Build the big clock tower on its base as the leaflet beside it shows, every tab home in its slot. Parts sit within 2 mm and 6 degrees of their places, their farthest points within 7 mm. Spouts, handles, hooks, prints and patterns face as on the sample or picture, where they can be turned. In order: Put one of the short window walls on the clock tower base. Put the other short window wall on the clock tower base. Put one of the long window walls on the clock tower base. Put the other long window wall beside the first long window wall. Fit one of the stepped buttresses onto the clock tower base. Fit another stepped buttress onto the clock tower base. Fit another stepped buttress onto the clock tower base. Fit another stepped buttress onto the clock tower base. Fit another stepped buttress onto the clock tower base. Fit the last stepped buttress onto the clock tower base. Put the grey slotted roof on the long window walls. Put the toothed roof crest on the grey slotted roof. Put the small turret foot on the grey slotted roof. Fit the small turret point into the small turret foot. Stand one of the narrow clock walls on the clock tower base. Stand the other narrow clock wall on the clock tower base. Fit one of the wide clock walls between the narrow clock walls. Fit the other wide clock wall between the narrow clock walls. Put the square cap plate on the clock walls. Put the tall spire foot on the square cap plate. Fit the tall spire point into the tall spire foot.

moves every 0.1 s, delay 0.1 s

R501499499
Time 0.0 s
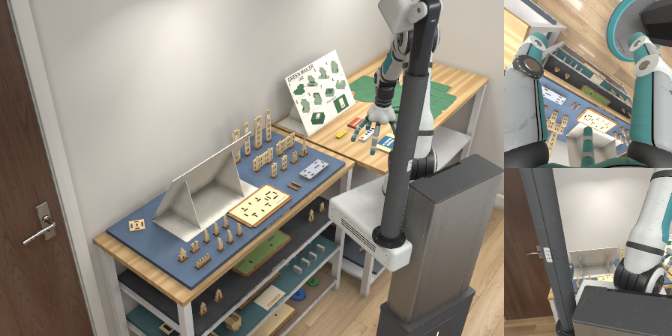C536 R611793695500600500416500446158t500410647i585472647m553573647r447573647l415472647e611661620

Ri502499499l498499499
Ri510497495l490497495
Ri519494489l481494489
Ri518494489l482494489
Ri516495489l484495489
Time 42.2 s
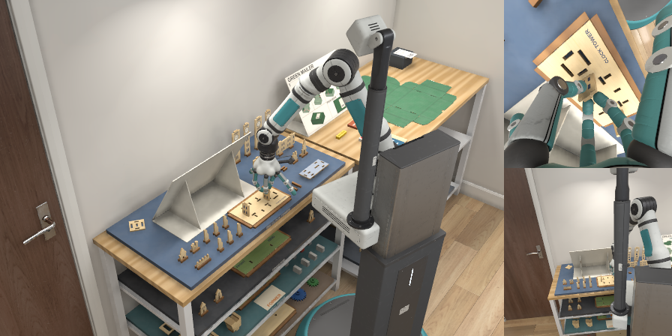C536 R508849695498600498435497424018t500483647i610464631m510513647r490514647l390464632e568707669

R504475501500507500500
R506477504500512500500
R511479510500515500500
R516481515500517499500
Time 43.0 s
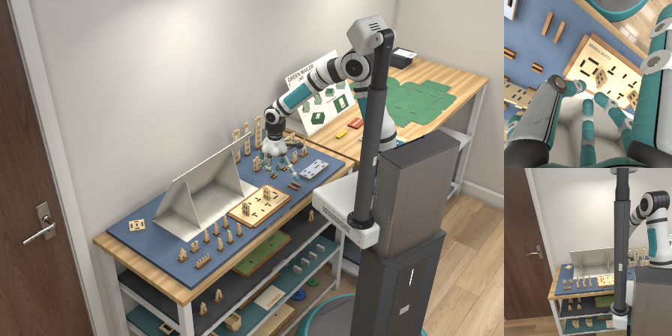C536 R515832704498600499412497453020t500482646i610464631m511514647r490514646l388464630e582701666

R505498530500517499500i502499498
R502499530500518499500i502499498
R499500530500518499500
R496500529501518500500i504499496
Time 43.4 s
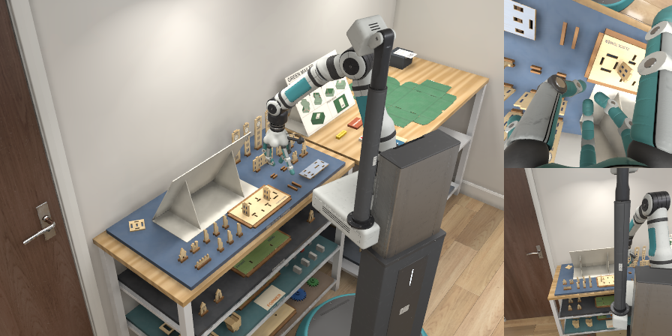C536 R518831717499600499402498479020t500482646i608465633m511514647r490514646l388464630e581703671

R495501529501518500500
R494501529501518500500i503499498
R493502528500517500500
R492502528500517500500i504499496
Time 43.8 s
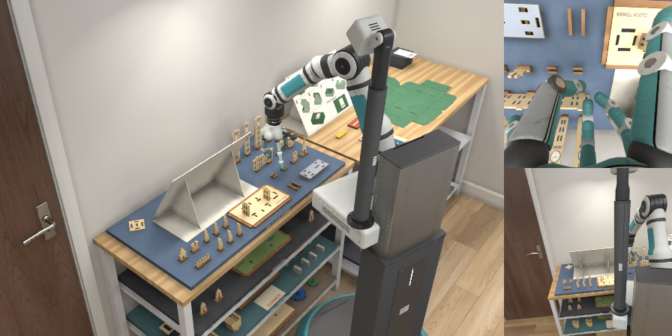C536 R515832730499600499400499507020t500482646i609465633m511514647r490514646l388464630e576706678

R491503528501518500500i503499497
R491504527501518500500
R491506526500518500500
R491508526500518500500
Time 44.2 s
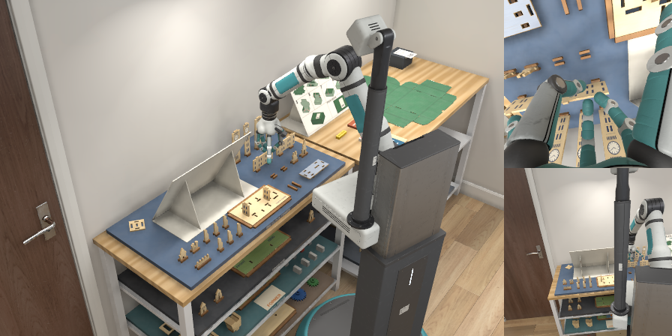C536 R510834743499600500406499534020t500482646i612464629m511514647r490514646l388464630e571712686

R491511525501517500500
R492514521501516500500
R496515513501513500500
R499514506501509500500
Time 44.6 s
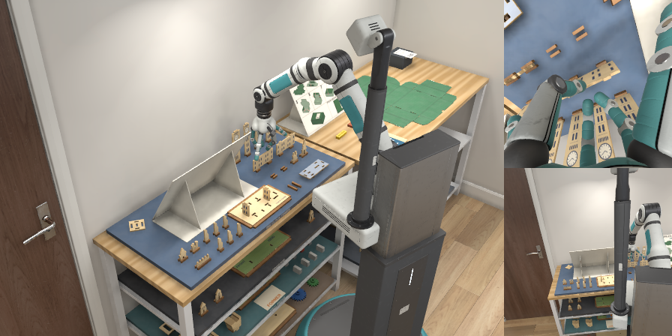C536 R506839754500600500418500558020t500482646i613464629m511514647r490514646l388464630e565719693

R501508501
hold
R501498500500500501500
hold
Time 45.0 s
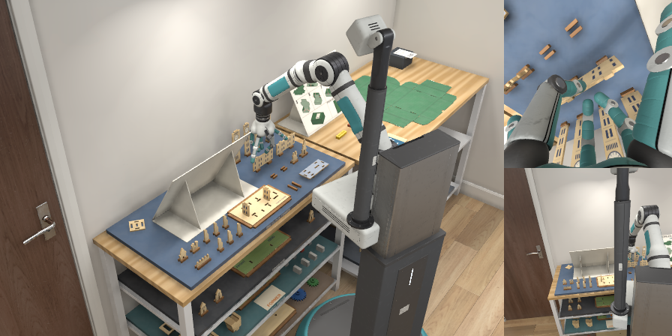C536 R505843755500600501423500564020t500482646i613464629m511514647r490514646l388464630e563721695

R501499500500500500500
hold
hold
hold
R502506500
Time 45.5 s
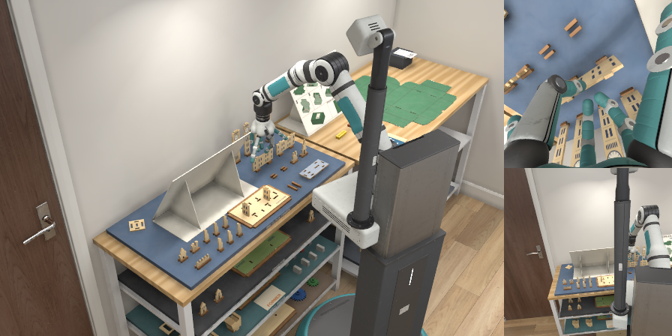C536 R505843755500600500424500564020t500482646i613464629m511514647r490514646l388464630e563722695

R502514500
R501517499
R501514499
R501507500
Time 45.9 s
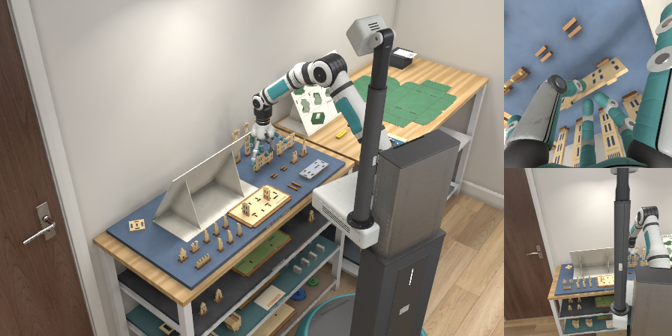C536 R505848755500600500424500564020t500482646i613464629m511514647r490514646l388464630e562724697

R502502500
hold
Rt500501500m499498500r501499500
Rt500504500m497496500r503496500
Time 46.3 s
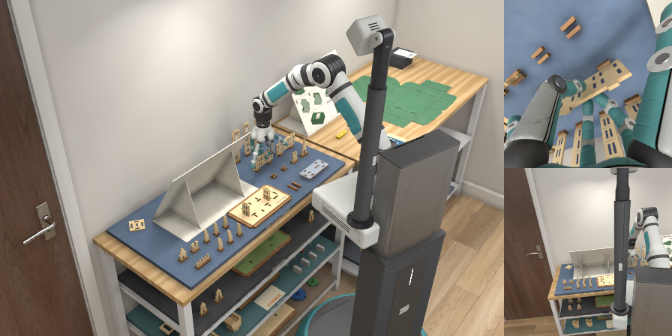C536 R505851756500600500424500564020t500482646i613464629m511514647r490514646l388464630e561725698

Rt500504500
Rt500505500m496495499r503496500
Rt500504500m496495499r503496500
Rt500504500r503496500
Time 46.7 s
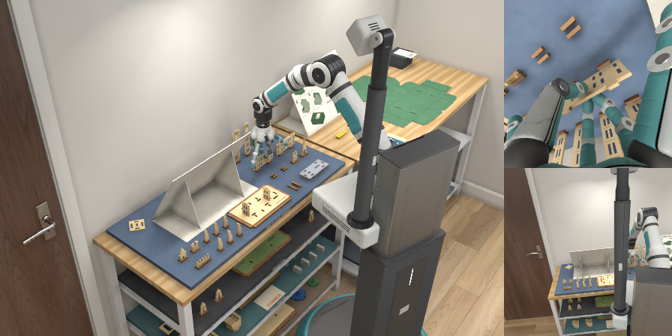C536 R505851756500600500424500564010t500487646i613464629m507510647r492510647l388464630e561725698

Rt500505500m497496500r503496500
Rt500499500m499500499r505494501
Rt500506496i499500501m495495496r505494496
Rt500519486i495501504m488485487r512485486l504501504
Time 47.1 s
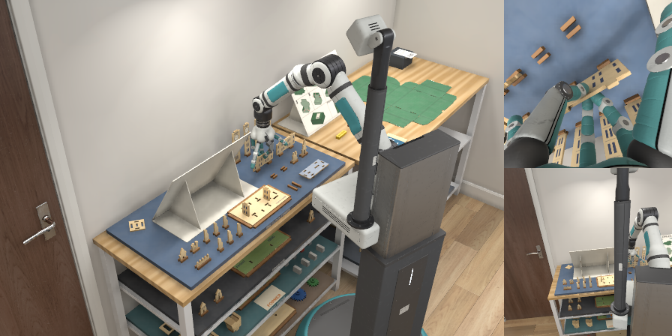C536 R505851756500600500424500564006t500488647i613464629m507508647r494508650l388464630e561725698

Rt500530476i494502505m482477479r517477475l506502505
Rt500532474i494502505m481476476r519475474
Rt500530475i494502505r518476476l506502505
Ri494502505l506502505
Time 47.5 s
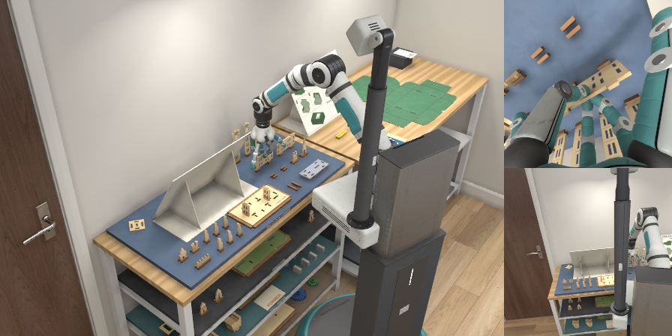C536 R505851756500600500424500564001t500491645i607465634m505506646r494506647l394466635e561725698

Ri494502504l506502504
Ri494502504l506502504
Ri494502504l506502504
R501497499i493502504m482476476l507502504
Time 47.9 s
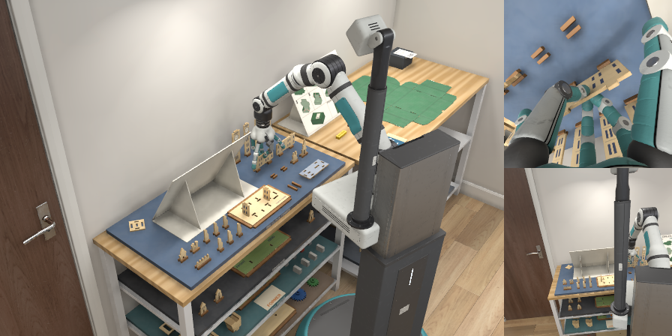C536 R505851756500600500424500564001t500491645i599468640m505506646r494506647l401468640e561725698

R501491499i493502504r518477476
R502483497
R505477486i495502502l504501502
R507473473
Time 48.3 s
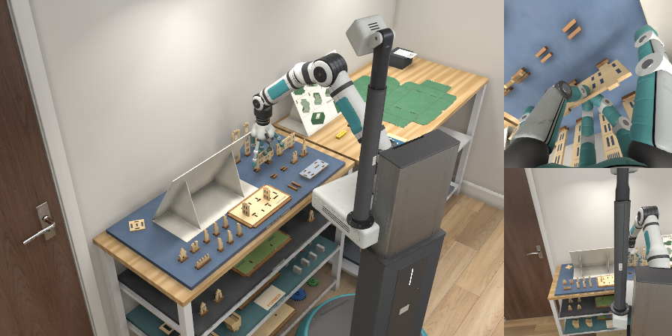C536 R505846754500600501424500564001t500491645i592470644m505507646r494507647l407470643e562723696

R509473462
R510476454m482475475r518477477l502501501
R510478451499500499500
R508479450
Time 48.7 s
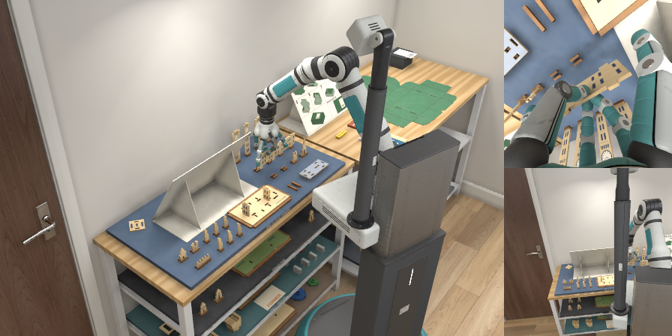C536 R509835736500600501424499564001t500491645i589471645m505507646r494507647l410471645e569712684

R505479450
R501478450
R496478451
R490479452
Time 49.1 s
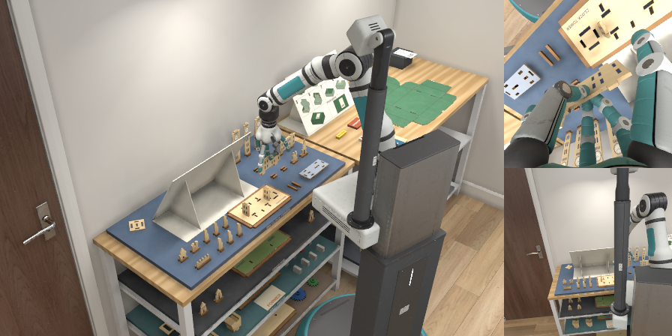C536 R510826714501600501424500565001t500491645i589471645m505507646r494507647l410471645e578704671

R481484454
R473492457m481475474r518478478l501500500
R470509464
R472526473
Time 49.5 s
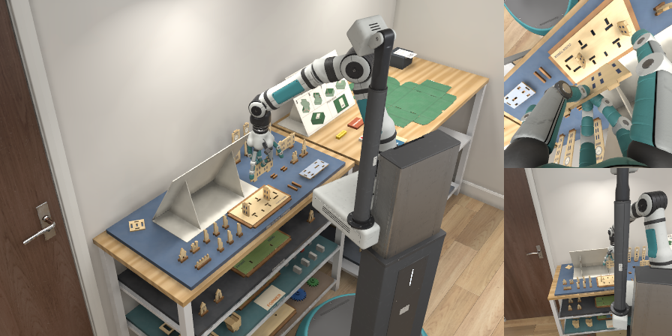C536 R501821694501600501424500565001t500491645i589471645m505507646r494507647l411471645e580702663

R479540483
R488546491
R496541496499500501500
R500529498
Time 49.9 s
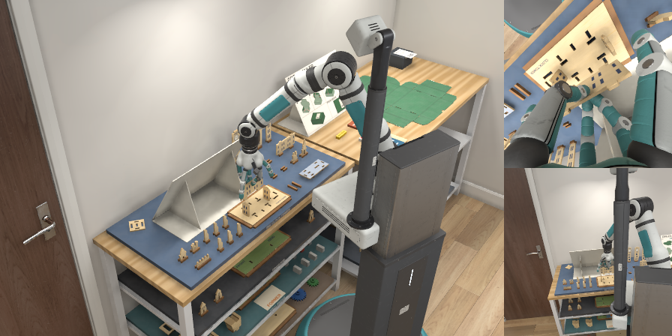C536 R492839687502600500424501565001t500491645i589471645m505507646r494507647l411471645e566708664

R501515500
hold
R502499500500500500500t499529476m481474473r518479479
hold
hold
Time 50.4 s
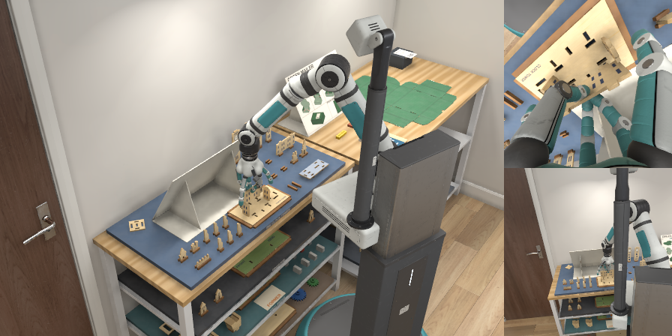C536 R492845687501600499424501565001t500491645i589471645m505507646r494507647l411471645e561711666

hold
R503504498499500502500
R505509496499499503500
R505506497
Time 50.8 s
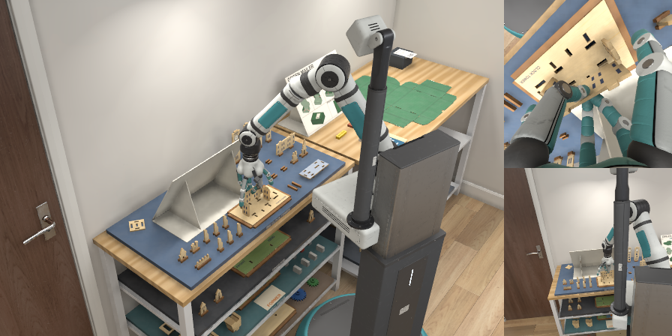C536 R493847687500600499424501564001t500491645i589471645m505507646r494507647l411471645e561711666

hold
hold
Rt499529476m480474472r518480480
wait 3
R501503499
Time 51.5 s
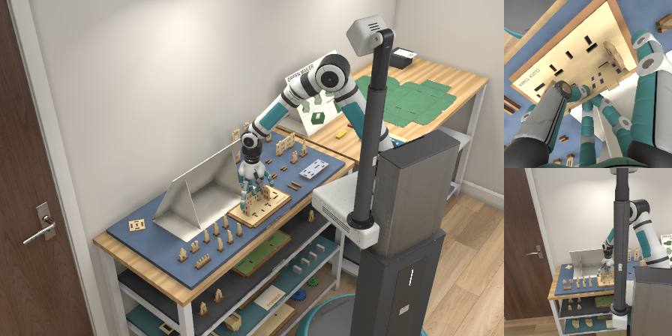C536 R493848686499600498423500564001t500491645i589471645m505507646r494507647l411471645e561711666

R501507499t499529476m480473471
R501505500t499529476r518480481
Rt499529476
Rt499529476
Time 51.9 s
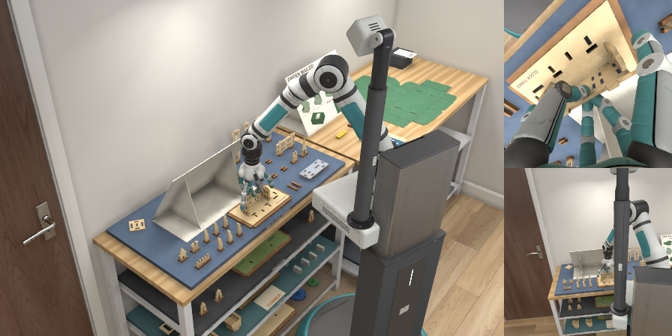C536 R493849686499600498423500564001t500491645i589471645m505507645r494507647l411471645e560711666

Rt499529476
Rt498529476
Rt498529477
R501502499t498529476
R502507499t498529476m480473470
R502511499501500501500t498529476
R502509499t498529476r518481481
Rt498529476
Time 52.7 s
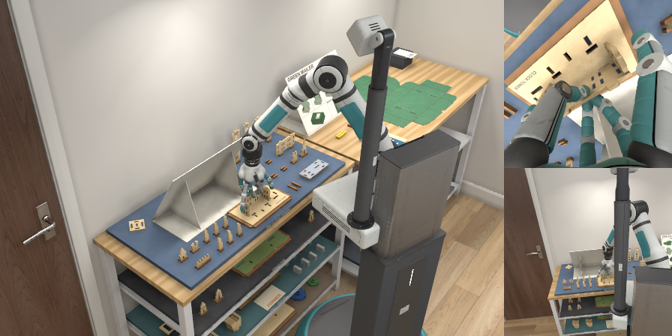C536 R493851686498600499423499564001t500492645i589471645m504507645r494507647l411471645e559712666

Rt498529477
Rt498528477
Rt498528477m480472470
Rt498528477
Rt498529477
Rt498529477
R502504499t498528477
R502502499t498528477r518481482
R502500499t498522484m484478479r514485487
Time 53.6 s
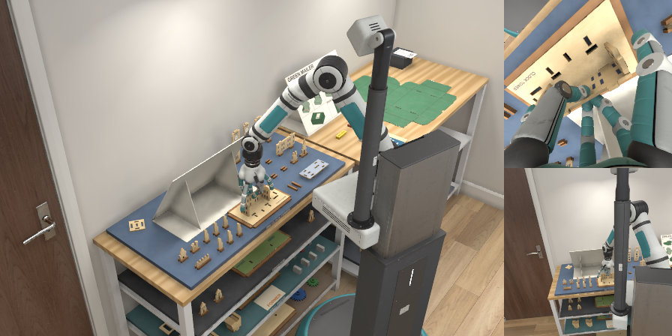C536 R493851686498600499423499564001t500492645i589471645m504507645r494507647l411471645e559712666

Rt499508495m494492494r505495496
Rt500499500m499500500r500500499
Rm500500499r500500499
Rm500500499r500500499
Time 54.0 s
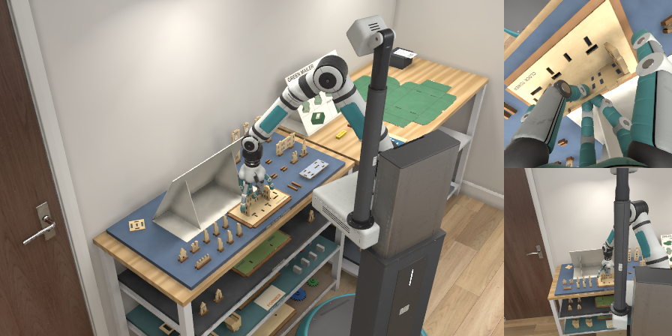C536 R493851686498600499423499564005t500490645i589471645m505508646r492508648l411471645e559712666

Rt500500499m500500499r501500499
Rt500498500i502499499m502502500r500502500l498499499
Rt500498500
Rt500498500
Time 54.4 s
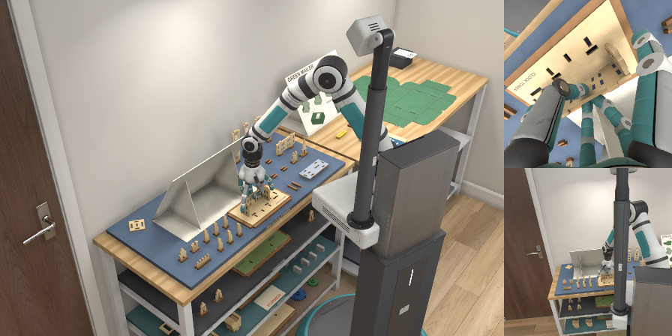C536 R493852686498600499423499564009t500488645i590471644m507510646r492510647l410471645e559712666

Ri510497495m501501500r499502499l490497495
Rt500499501i515495491l485495491
Rt500499501i515495490l485495490
Rt500499501i512496491m501501501r500501500l488496491
Ri509497493l491497493
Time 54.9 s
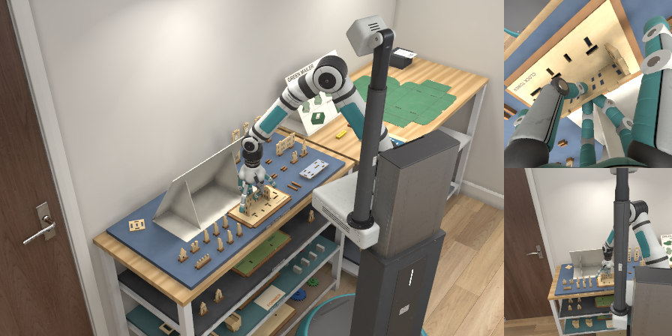C536 R493852686498600499423499564012t500486646i603466637m508511646r491512646l397466637e559712666

Rl494498495
hold
R503499499i501500499
R504499498
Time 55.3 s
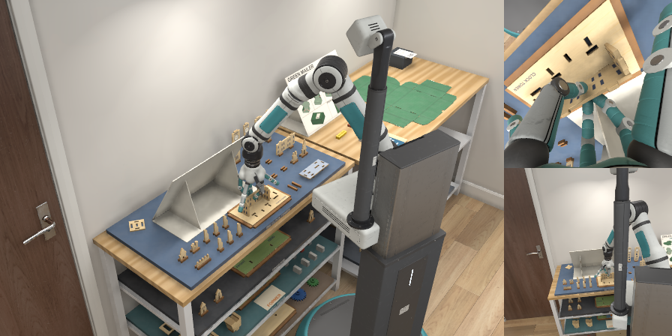C536 R493852686498600499423499564013t500486646i612463630m508512647r491512646l388463630e559712666

R503499498
Ri502499498
R502499499
Ri502499498m501500500
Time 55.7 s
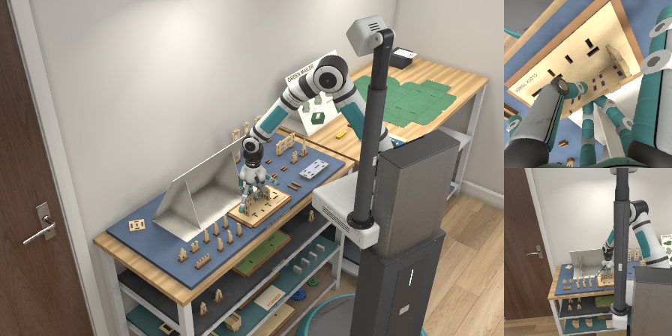C536 R494852685498600499423499564014t500486646i611464631m508512647r491512647l388463630e559712666

R501499500
R500499501
R500499501
hold
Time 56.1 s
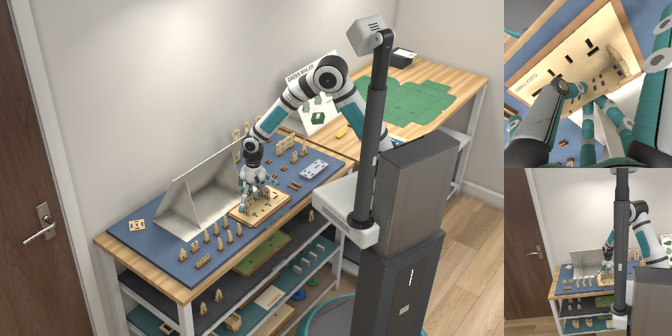C536 R494851685498600499423499564014t500486646i613463629m509512647r491512647l388463630e559712666

hold
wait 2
R501493500t500496500m501502500r498502500
R501486500
R501479500m501502500
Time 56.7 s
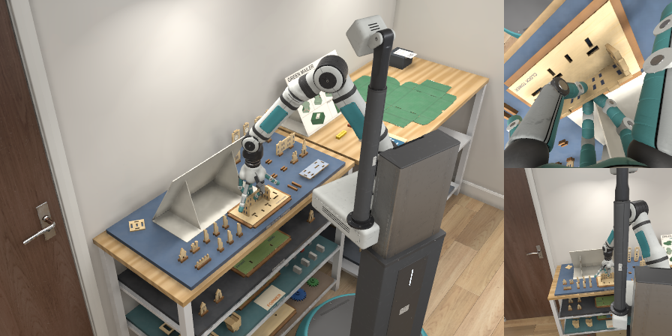C536 R494851686498600499423499564015t500485646i613463629m509512647r491513647l388463630e560711666

R503476502
R507481516
R513489531
R517494542
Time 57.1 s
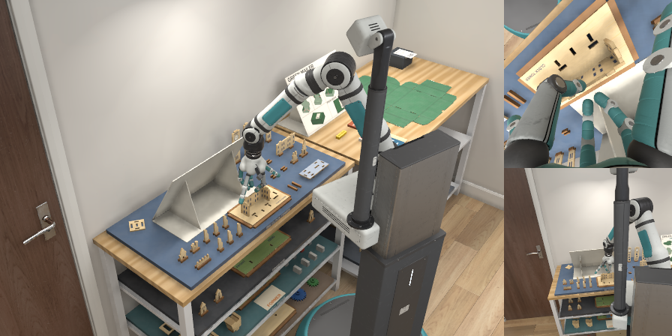C536 R495842689498600499423499564020t500482646i613463629m510514647r489514647l388463630e566708665

R519496547
R519497549
R519498549
R520499548501501499500
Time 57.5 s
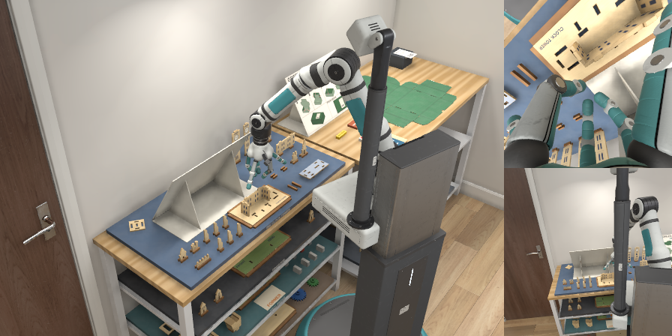C536 R502840709498600499423499564020t500482646i613463629m510514647r489514647l388463630e569708673

R520499548
R520499548
R520499549
R519498548
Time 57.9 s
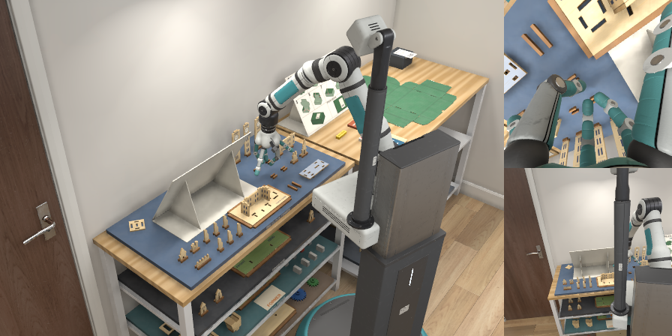C536 R510840731498600499424499564020t500482646i613463629m510514647r489514647l388463630e570710682

R519499548
R520500548501500499500
R520500549
R520500548
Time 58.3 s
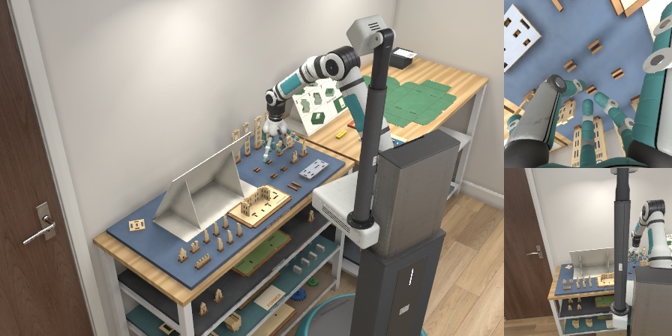C536 R518840753499600499424500564020t500482646i613463629m510514647r489514647l388463630e572715692

R520500548
R519501548
R518502545
R515505535
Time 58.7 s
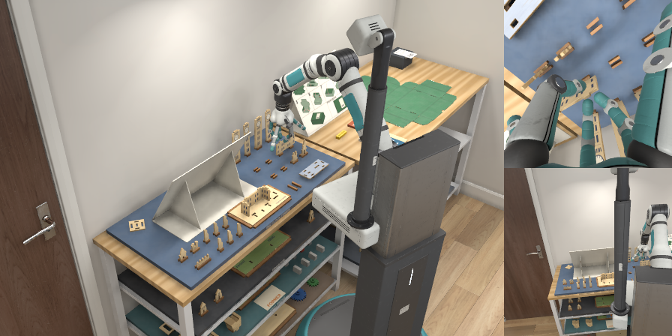C536 R526841775499600499424500564020t500482646i613463629m510514647r489514647l388463630e573722703

R510507523
R505504510
R502500502
hold
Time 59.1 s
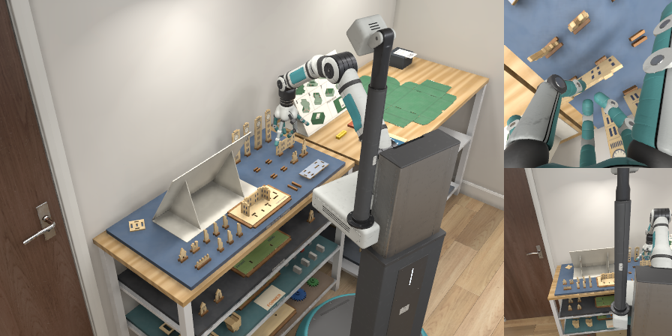C536 R531843786499600499424500564020t500482646i613463629m510514647r489514647l388463630e574727710

hold
hold
hold
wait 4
R501507499
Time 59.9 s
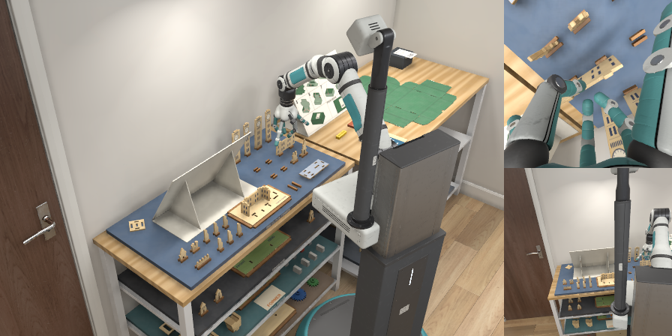C536 R531843786499600500424500564020t500482646i613463629m510514647r489514647l388463630e574727710

R501514499500500499500
R501517500
R501514500
R501508499
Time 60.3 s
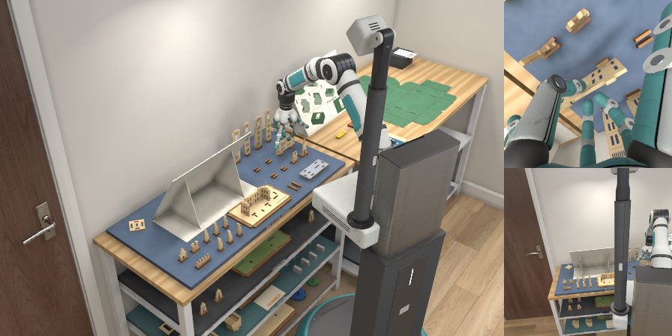C536 R531848786500600500423500564020t500482646i613463629m510514647r489514647l388463630e572730712

hold
hold
Rt500501500m499498500r501499500
Rt500504500m497496500r503496500
Rm497496500
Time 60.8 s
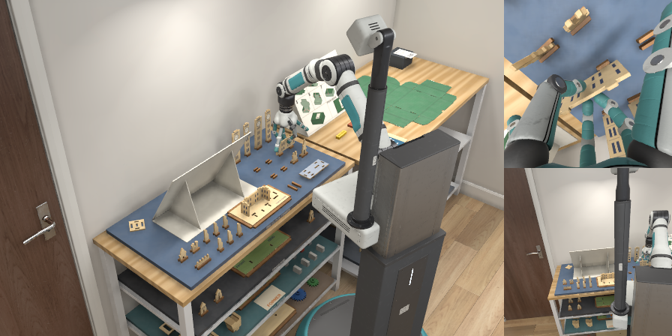C536 R530851786500600500424500564020t500482646i613463629m510514647r489514647l388463630e572731712

Rt500504501m497495500r503496500
Rt500504501m497495500r503496500
Rt500505500m496495500r503496500
Rt500506499m495494501r504495499
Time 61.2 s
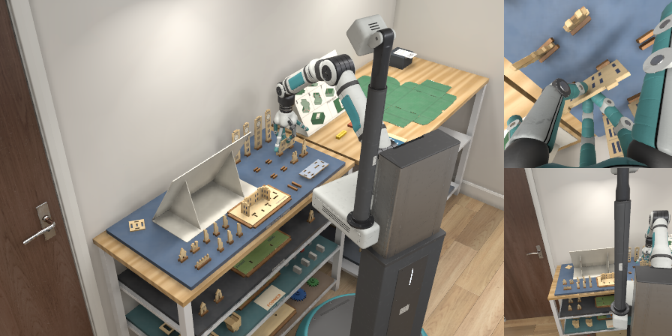C536 R530851786500600500424500564009t500487647i613463629m507509647r492510647l388463630e572731712

Rt500501499m496496501r505494501
Rt500507496i499500500m494493494r507491498
Rt500520486i497501503m487483484r512485486l502501502
Rt500531476i494502505m481475474r518477475l505502505
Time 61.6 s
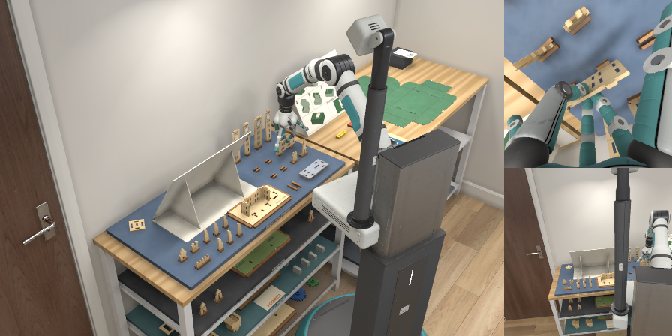C536 R530850786500600500424500564005t500488647i613463629m506507650r494507650l388463630e572731712

Rt500534472i494502505m479474472r519476471l508503507
Ri494502505r519475473l507502506
Ri494502505m481473473r519475474l506502505
Rt500531474i494502505r519475475l505502504
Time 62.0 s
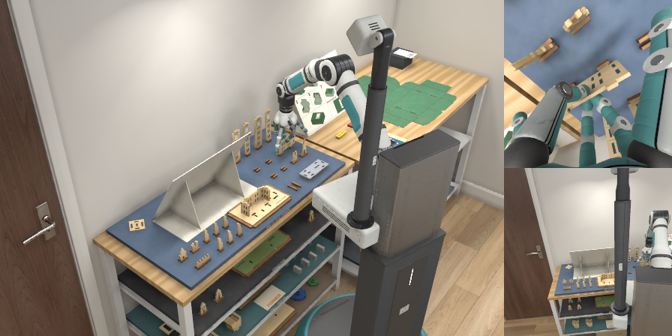C536 R530851786500600500423500564001t500491646i606465635m505506647r494506647l394466636e572731712

Ri494502504l504501503
Ri494502504
R502498500
R502491500i495502503r519476475l501500501
